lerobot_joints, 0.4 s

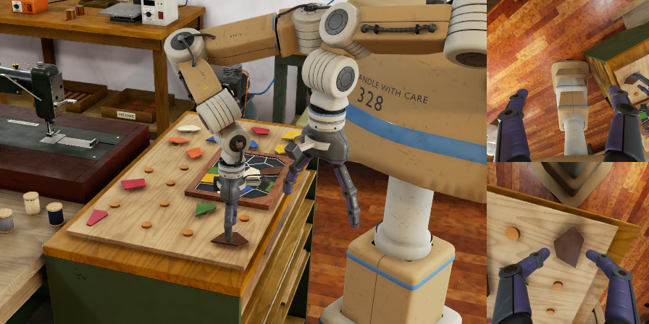R joints 73 52 -107 124 -70 -25 119, 250 -309 53, 0 -1 -100, 76 65 0, 58, tips 0 -37 146, 0 37 147. L joints 121 -7 -104 88 -73 31 -84, 346 18 304, 0 0 -100, 0 -100 0, 126, tips 0 75 146, 0 -74 147. Torso joints 630. Base. Camera 1090 588 853, -62 -64 -45, -72 69 1
{"right_j1.pos": 73.1, "right_j2.pos": 51.6, "right_j3.pos": -106.6, "right_j4.pos": 123.9, "right_j5.pos": -70.5, "right_j6.pos": -25.4, "right_j7.pos": 119.2, "right_grip.pos": 46, "right_thumb_x.pos": 0.0, "right_thumb_y.pos": -37.4, "right_thumb_z.pos": 146.2, "right_index_x.pos": 0.0, "right_index_y.pos": 37.2, "right_index_z.pos": 146.6, "left_j1.pos": 121.3, "left_j2.pos": -7.1, "left_j3.pos": -104.2, "left_j4.pos": 87.6, "left_j5.pos": -72.9, "left_j6.pos": 31.5, "left_j7.pos": -84.4, "left_grip.pos": 100, "left_thumb_x.pos": 0.0, "left_thumb_y.pos": 74.6, "left_thumb_z.pos": 146.0, "left_index_x.pos": 0.0, "left_index_y.pos": -74.1, "left_index_z.pos": 146.5, "t1.pos": 630.4, "forward.pos": 0.0, "left.pos": 0.0, "turn_left.pos": 0.0}

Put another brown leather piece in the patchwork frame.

{"right_j1.pos": 72.5, "right_j2.pos": 51.6, "right_j3.pos": -106.7, "right_j4.pos": 123.4, "right_j5.pos": -69.8, "right_j6.pos": -26.0, "right_j7.pos": 118.4, "right_grip.pos": 46, "right_thumb_x.pos": 0.0, "right_thumb_y.pos": -37.6, "right_thumb_z.pos": 146.2, "right_index_x.pos": 0.0, "right_index_y.pos": 37.9, "right_index_z.pos": 146.7, "left_j1.pos": 121.3, "left_j2.pos": -7.1, "left_j3.pos": -104.3, "left_j4.pos": 87.5, "left_j5.pos": -72.9, "left_j6.pos": 31.5, "left_j7.pos": -84.5, "left_grip.pos": 100, "left_thumb_x.pos": 0.0, "left_thumb_y.pos": 74.6, "left_thumb_z.pos": 146.0, "left_index_x.pos": 0.0, "left_index_y.pos": -74.1, "left_index_z.pos": 146.5, "t1.pos": 630.4, "forward.pos": 0.0, "left.pos": 0.0, "turn_left.pos": 0.0}
